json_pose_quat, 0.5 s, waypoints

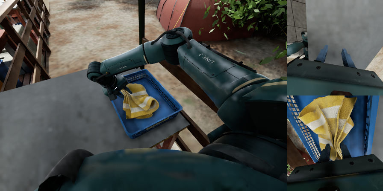R 506 -154 850, 0 -50 -87, -2 87 -50, 32. L 375 398 1014, 18 -1 -98, 98 0 18, 44. Base. Head -28 48. Camera 99 -37 1302, 59 -31 -74, -47 -88 0
{"right": {"position": [0.506, -0.154, 0.850], "rotation": [0.002, 0.010, -0.966, 0.259], "gripper": 0.032}, "left": {"position": [0.375, 0.398, 1.014], "rotation": [0.067, 0.705, 0.703, 0.060], "gripper": 0.044}, "base": [0.000, 0.000, 0.000], "head": [-0.487, 0.837]}

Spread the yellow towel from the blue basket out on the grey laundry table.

{"right": {"position": [0.503, -0.132, 0.874], "rotation": [0.002, 0.009, -0.972, 0.233]}, "head": [-0.485, 0.837]}
